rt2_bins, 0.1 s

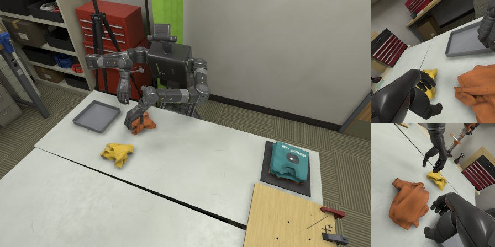R 481 -129 124, 0 0 -100, 97 24 0, 45, tips 15 17 124, 21 77 125, 4 76 125, -13 77 122, -27 79 109. L 657 14 126, 0 0 -100, -63 78 0, 45, tips 15 -17 124, 21 -77 125, 4 -77 126, -12 -77 122, -27 -79 109. Base. Camera 1361 532 1026, -65 -20 -73, -32 95 2

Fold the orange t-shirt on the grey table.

0 128 128 128 128 128 128 136 128 128 128 128 128 128 128 128 128 128 128 128 128 128 128 128 128 128 128 128 128 124 128 133 129 127 121 129 128 135 125 128 133 126 128 129 128 128 128 128
